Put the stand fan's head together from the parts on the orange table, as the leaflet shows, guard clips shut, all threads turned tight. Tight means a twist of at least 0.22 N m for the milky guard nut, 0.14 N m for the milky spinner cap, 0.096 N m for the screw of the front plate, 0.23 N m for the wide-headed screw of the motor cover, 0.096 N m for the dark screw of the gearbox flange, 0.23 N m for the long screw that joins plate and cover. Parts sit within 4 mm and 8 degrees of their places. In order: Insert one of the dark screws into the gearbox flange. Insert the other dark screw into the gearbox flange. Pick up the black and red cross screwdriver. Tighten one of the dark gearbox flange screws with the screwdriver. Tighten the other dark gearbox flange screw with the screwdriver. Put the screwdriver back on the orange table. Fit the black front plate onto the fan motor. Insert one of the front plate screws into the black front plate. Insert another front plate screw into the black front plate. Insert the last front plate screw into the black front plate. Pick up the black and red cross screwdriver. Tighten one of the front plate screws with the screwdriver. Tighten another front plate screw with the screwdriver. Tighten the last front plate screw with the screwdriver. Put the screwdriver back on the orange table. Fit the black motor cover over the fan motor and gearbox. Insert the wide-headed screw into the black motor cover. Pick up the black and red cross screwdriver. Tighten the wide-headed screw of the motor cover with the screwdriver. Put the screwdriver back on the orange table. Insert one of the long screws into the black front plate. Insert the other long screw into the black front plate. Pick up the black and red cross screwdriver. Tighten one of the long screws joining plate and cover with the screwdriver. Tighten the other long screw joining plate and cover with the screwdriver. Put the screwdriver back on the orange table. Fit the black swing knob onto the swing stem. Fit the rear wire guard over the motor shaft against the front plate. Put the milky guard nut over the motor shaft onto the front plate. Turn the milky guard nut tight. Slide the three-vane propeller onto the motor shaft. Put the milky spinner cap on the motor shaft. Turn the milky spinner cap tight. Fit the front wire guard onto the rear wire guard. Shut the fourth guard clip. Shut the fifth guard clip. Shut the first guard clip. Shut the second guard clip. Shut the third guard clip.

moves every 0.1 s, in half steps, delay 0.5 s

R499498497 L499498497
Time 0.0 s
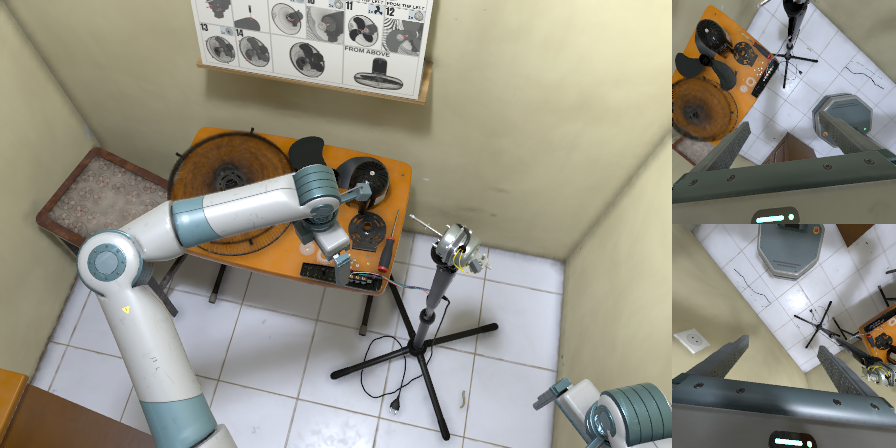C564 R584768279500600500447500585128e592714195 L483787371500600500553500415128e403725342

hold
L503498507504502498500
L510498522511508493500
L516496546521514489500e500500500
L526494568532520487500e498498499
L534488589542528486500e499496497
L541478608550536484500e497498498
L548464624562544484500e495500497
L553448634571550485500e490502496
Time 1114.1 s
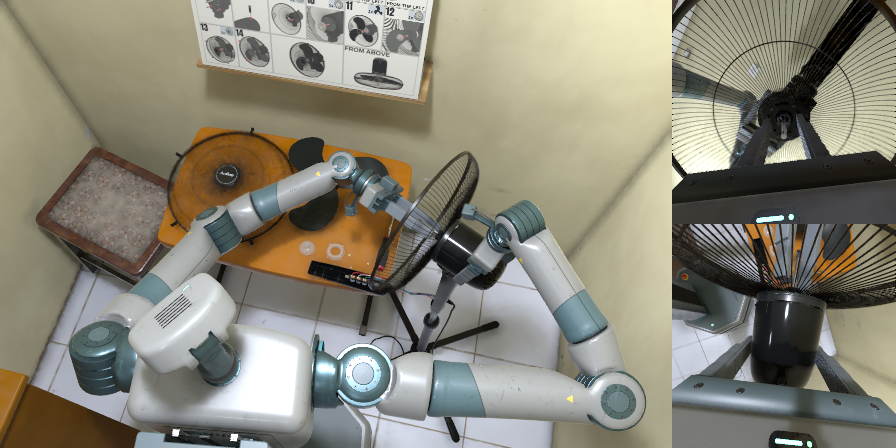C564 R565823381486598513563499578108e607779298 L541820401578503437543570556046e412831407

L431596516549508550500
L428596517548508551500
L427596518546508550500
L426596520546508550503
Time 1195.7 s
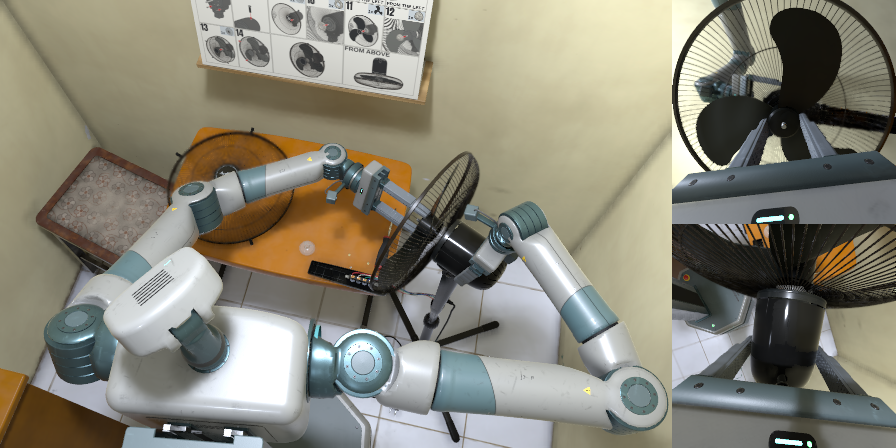C564 R566823381485598513563500577108e607760293 L539819403578502437479595478058e410806409

hold
hold
R487498506 L514498478
R489498503 L510498480
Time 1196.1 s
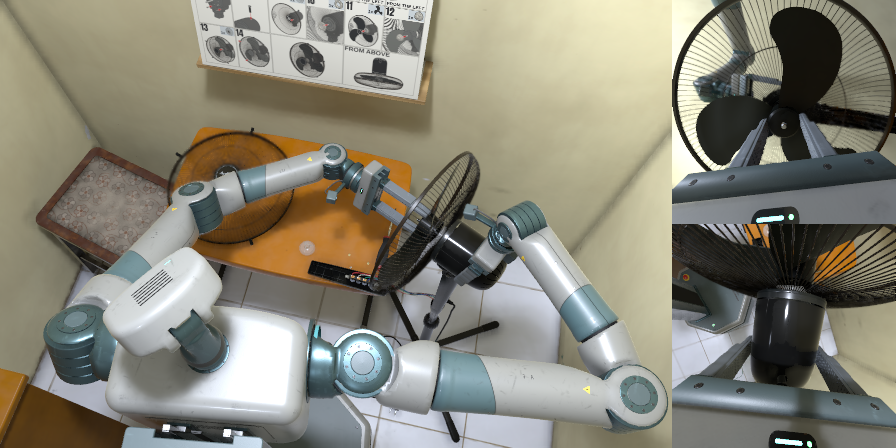C564 R566823381486598512564500577108e607759294 L539819403578502438479595478058e410806409

R492498502 L507498485
R493498500 L503498488
R496498500 L501498491
R497498498 L497498493
L496498495
L495498497
L494498499
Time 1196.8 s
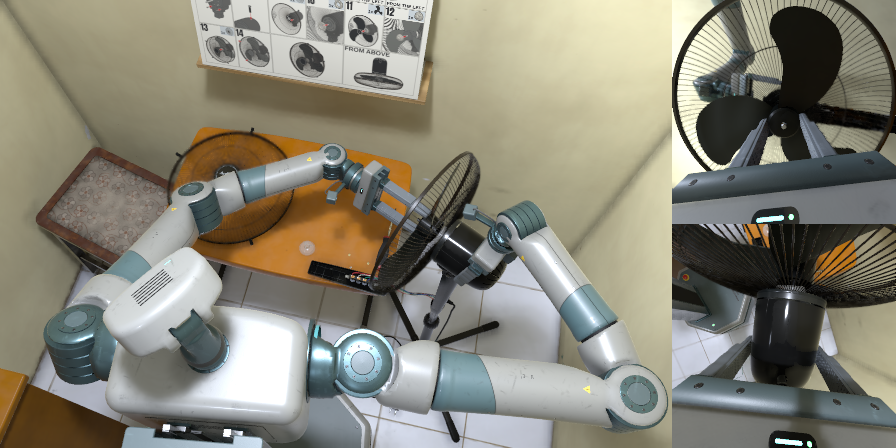C564 R566823381486598512564499577108e607759293 L539819403578502438480595478058e409806409

hold
hold
L495498497500502500516
hold
L498498496
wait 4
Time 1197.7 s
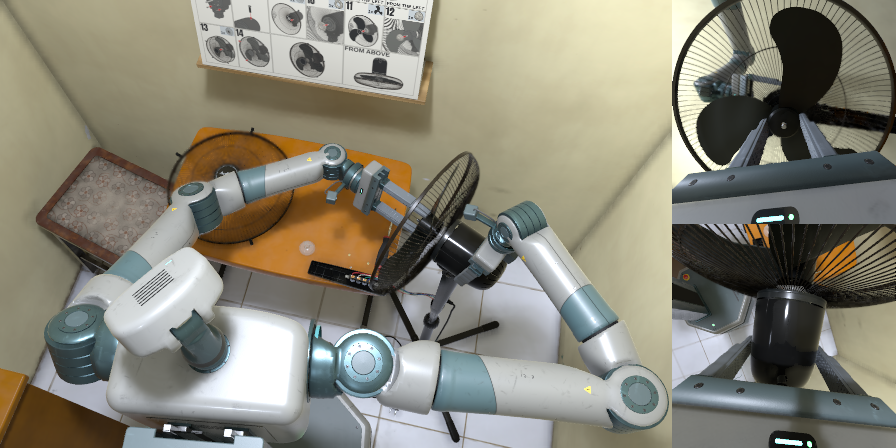C564 R566823381486598512563499577108e607759293 L538819403578502437479595478074e409807409

hold
hold
L465500523502500501500
L433506543506500506497
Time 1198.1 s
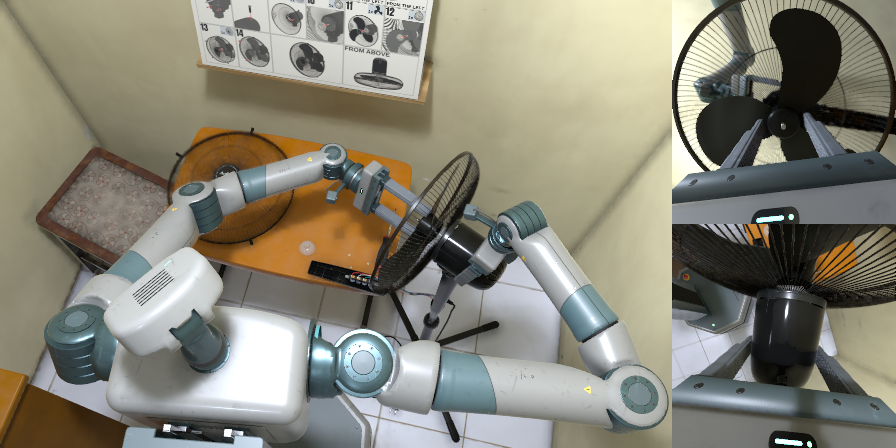C564 R566823381486598512563499577108e607759293 L539819403578502437479595478074e410806409

L409526552514504518500
L405546539525508532497
L409564525533512542500
L412574516536512548497
L413578514536510551500
L413578514538510552497
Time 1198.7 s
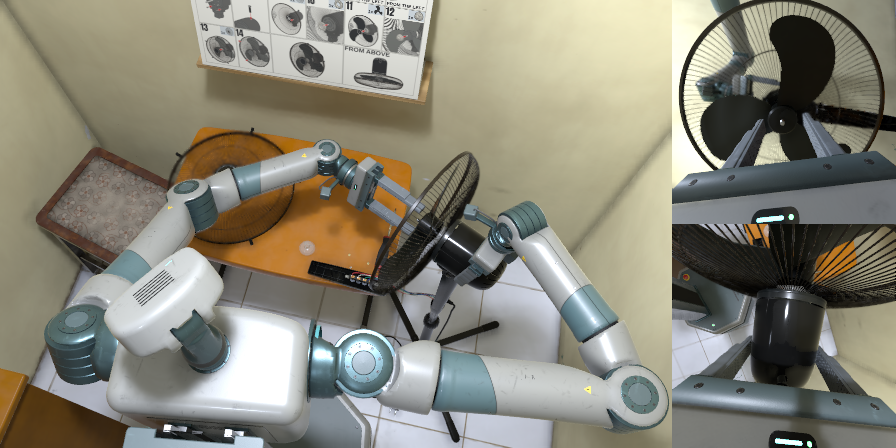C564 R566823381486598513563499577108e607759293 L531820408577506437476595481071e404805411

L412578516538508552500
L411578518538506552496
L410580519540504553500
L408582523540502553500
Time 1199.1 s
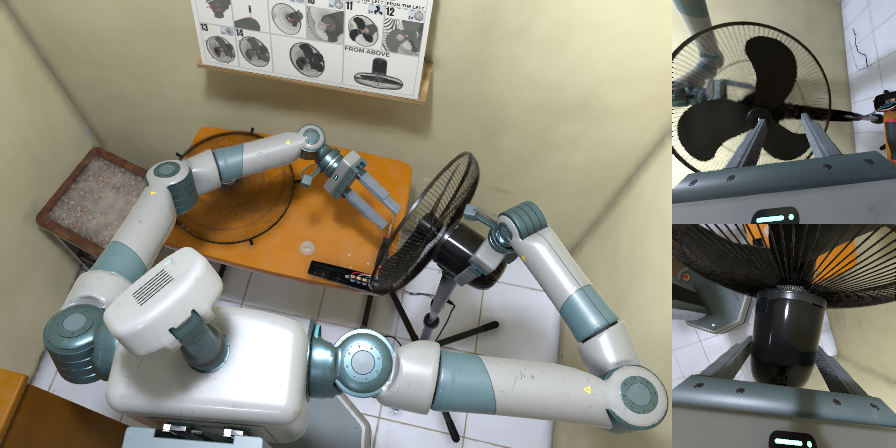C564 R566823381485598513563499577108e607759293 L518831411569535436454589499065e395793418

L405582523540498553500
L404582525541496551497
L401582526541492551500e529414506
L400584527542490550500e539414501
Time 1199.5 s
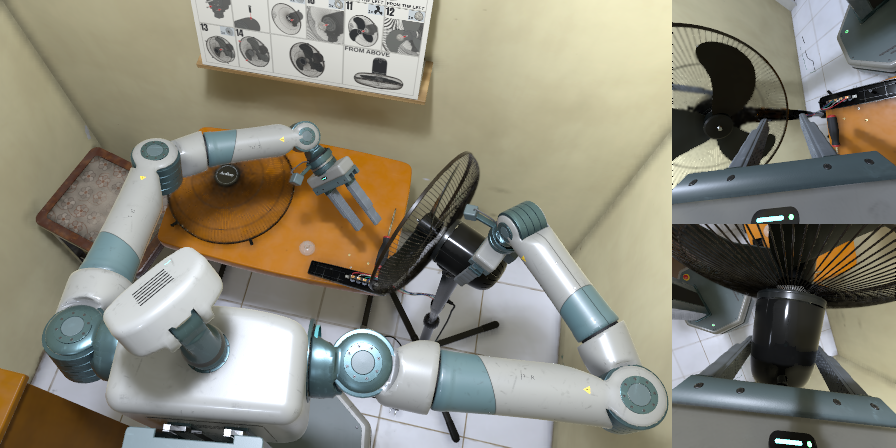C564 R566823381485598513563499577108e607759293 L504844414552565445431570518058e391779422

L395588529543486548500e547418496
L392590529545484545500e548444495
L393596528546482540500e530488497
L402600524542482535500e511542497
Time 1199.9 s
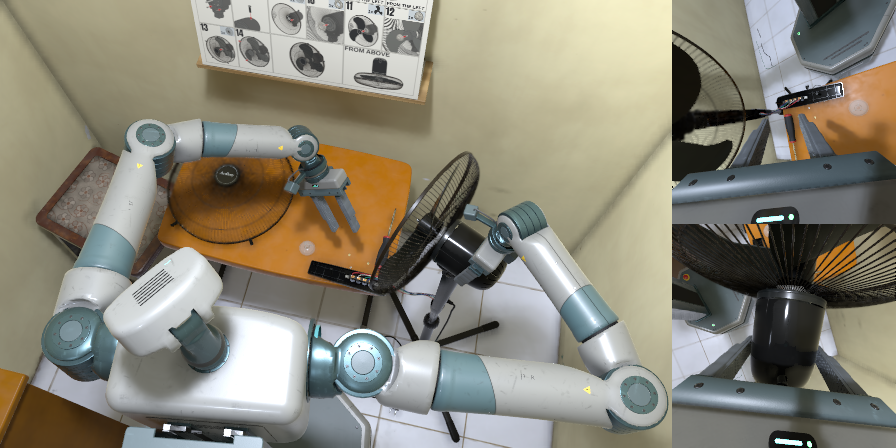C564 R566823381485598513563499577108e607759293 L490858418531587462415543529055e392766424

L430602518530486524500e499578497
L459596510e496596495
L481568504508496505500e499576494
L493538500e496548495
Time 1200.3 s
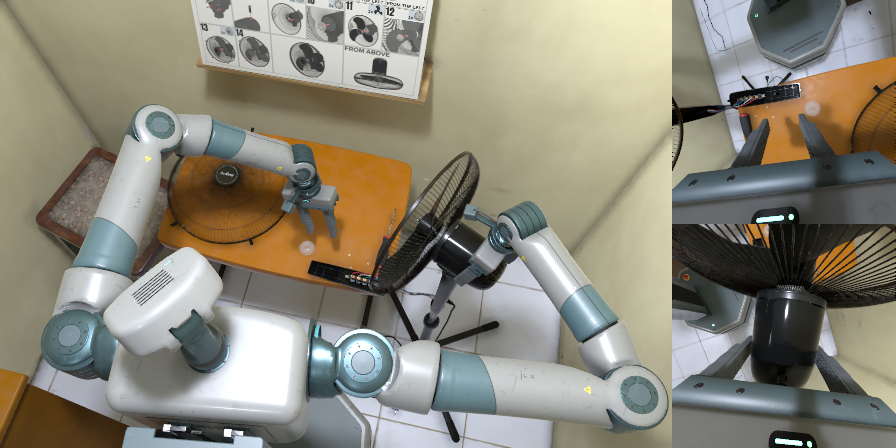C564 R566823381485598513563499577108e607759293 L474872423510599486405514528055e398756424

hold
hold
hold
hold
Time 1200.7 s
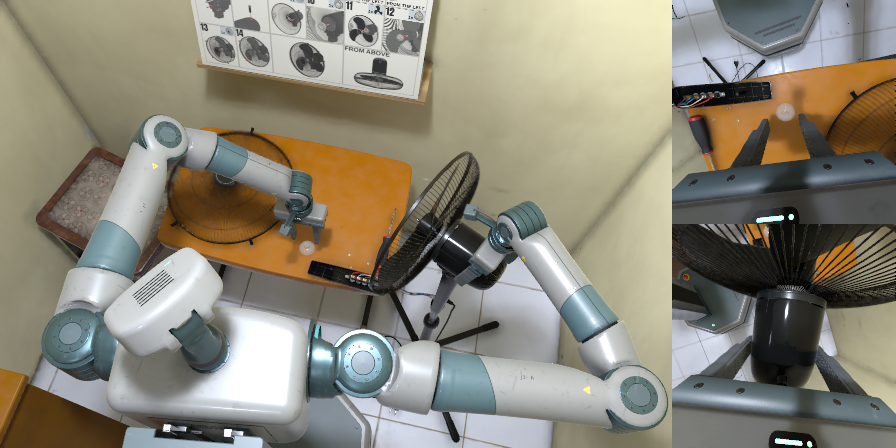C564 R566823381485598513563499577108e607760293 L465887425500600499403501523055e397768423

hold
L498522499
L500544500
L501562498e507562488
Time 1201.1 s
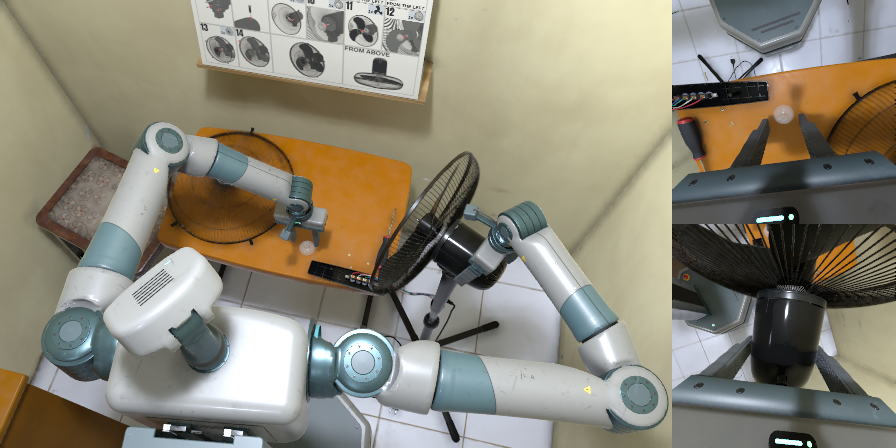C564 R566823381485598513563499577108e607759293 L465889426500600500403500523055e397770423

L500562500503500499500e500576486
L498554499
L498542499
L497526498
hold
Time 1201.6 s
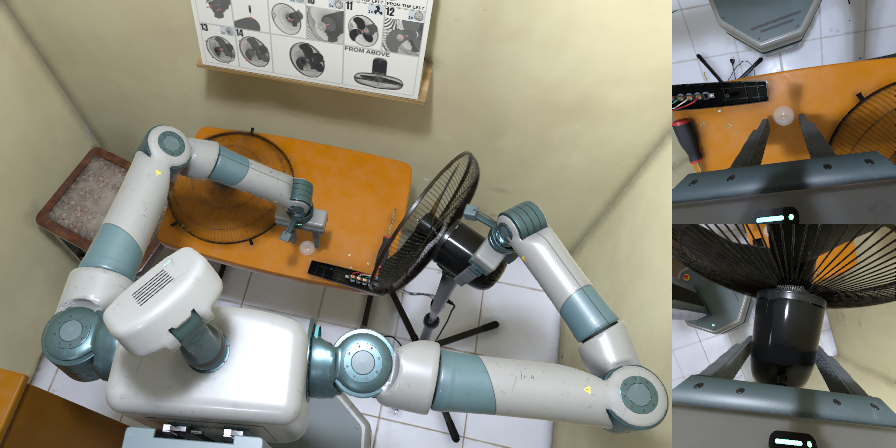C564 R566823381485598513563499577108e607759293 L465895426500600499403500523055e398775422

hold
hold
L498502499
L498500499
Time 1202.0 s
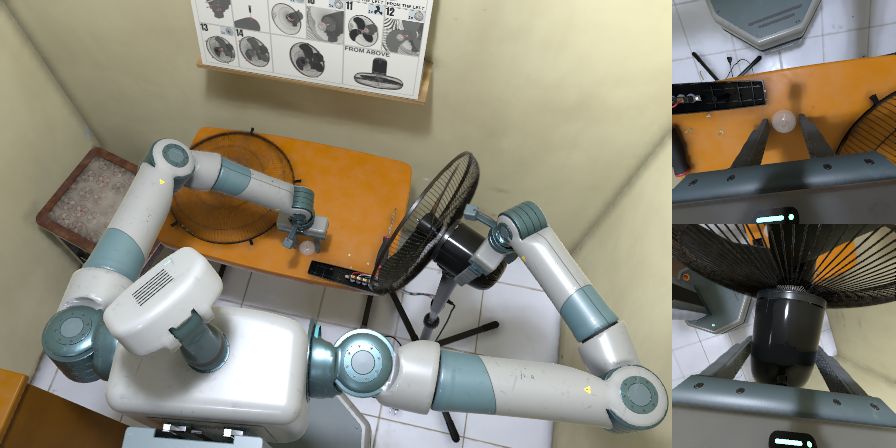C564 R566823381485598513563499577108e607759293 L465902426500600500403500523055e397783421

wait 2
L498500499500500500496
hold
L499500497500500500496
hold
L499500497500500500496
hold
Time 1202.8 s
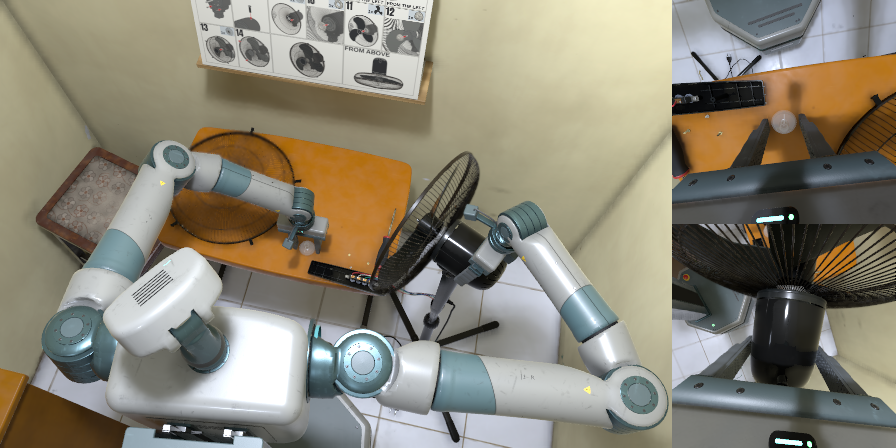C564 R566823381485598513563499577108e607759293 L465902426500600500403500523055e397783421

L497500498500500500496
hold
hold
hold
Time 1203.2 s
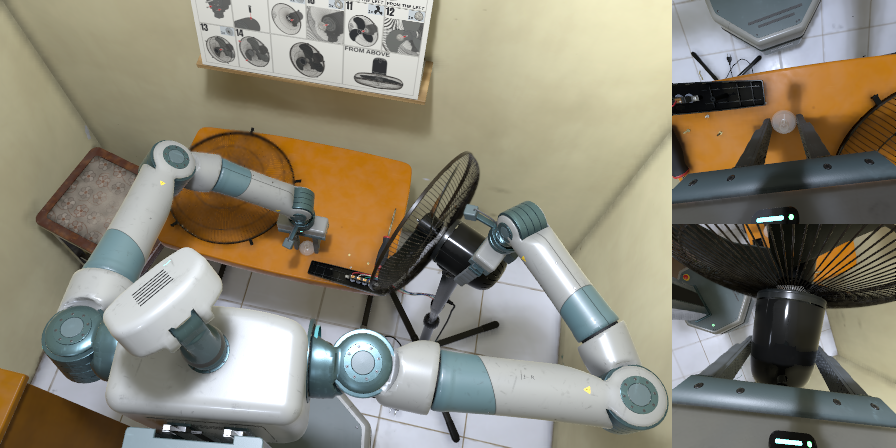C564 R566823381485598513563499577108e607759293 L465902426500600500403500523044e397783421

L497464498
L500426496498496499500
L514394490492482495500
L529386480481462493500
L547396470469440490500
L560410464459424486500e483492504
L569420461452416486500e486506500
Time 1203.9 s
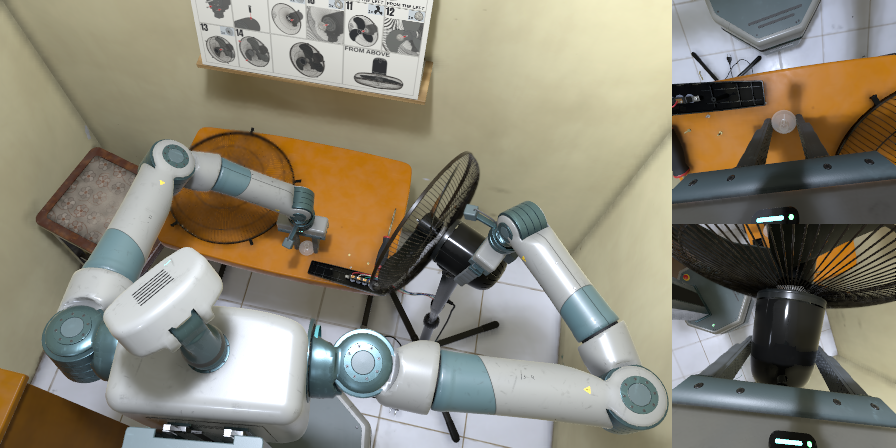C564 R566823381485598513563499577108e607759293 L465899426500600500403500522044e396781421

L574424461449414487500
L574424461445416489500
L574422461441418492500
L574422461438420494500
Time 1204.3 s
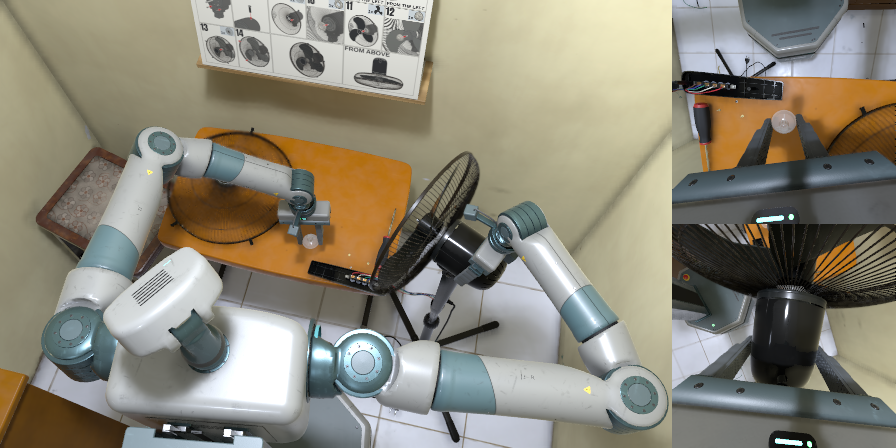C564 R566823381485598513563499577108e607759293 L471882422506599488400506495044e393774423

L574420461435424495500
L573420466433428498500
L572418465430432499500
L570418468428436502500
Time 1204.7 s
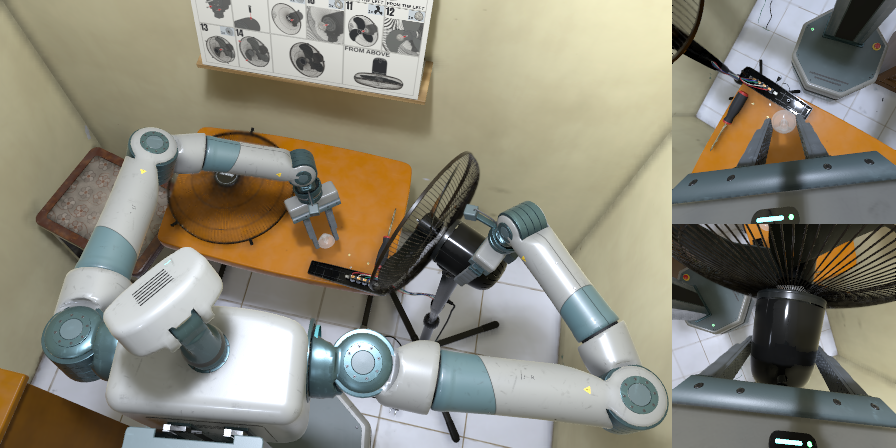C564 R566823381485598513563499577108e607759293 L483871416523592467414503449044e390776423

L570416468424440505500
L568416470421444505500
L568416470419448506500
L567414471418452507500
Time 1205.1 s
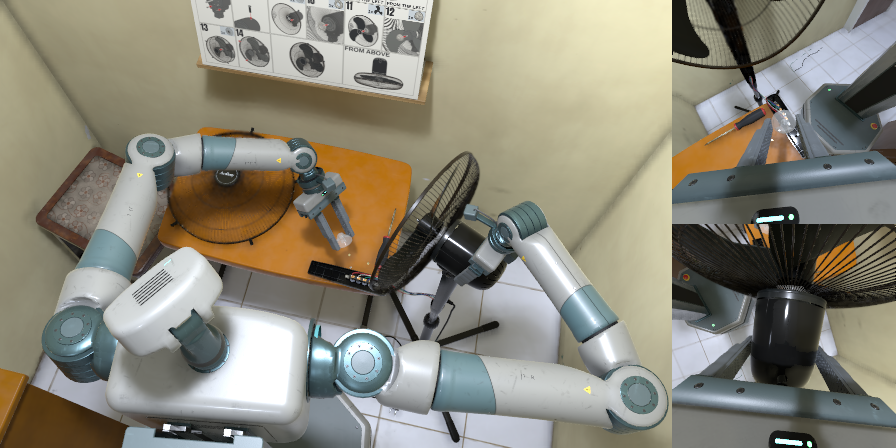C564 R566823381485598513563499577108e607759293 L495858411541576449441480422044e389781422

L567414471415458508500
L566414473412464509500
L565414475412468509500
L563414478409470509500
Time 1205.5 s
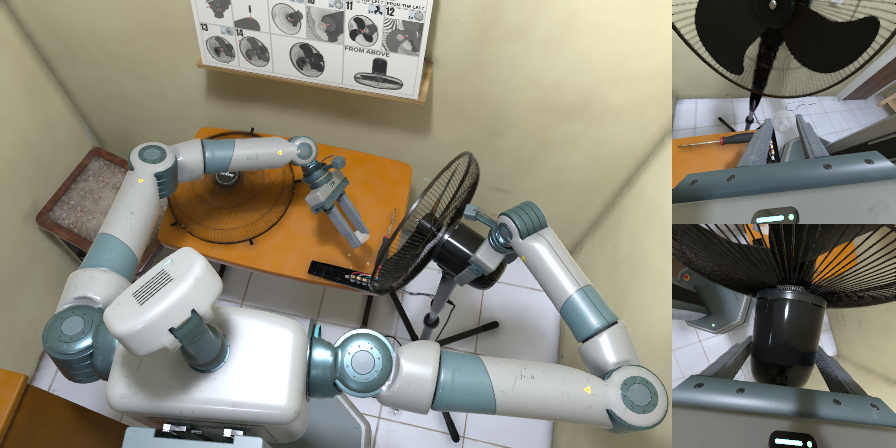C564 R566823381485598513563499577108e607759293 L506846406557554438468445423044e390787420

L559418480414474510500
L542440486435482506500
hold
L508484495
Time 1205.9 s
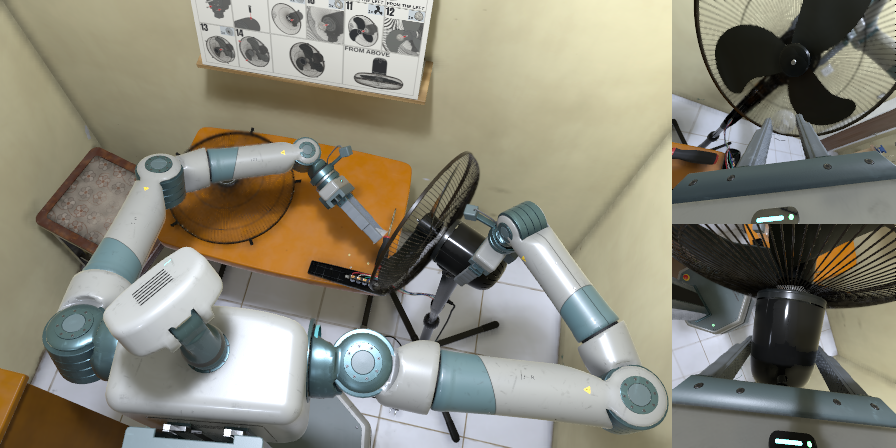C564 R566823381485598513563499577108e607759293 L517833401569526433486414452044e393795418

hold
hold
hold
L510492511
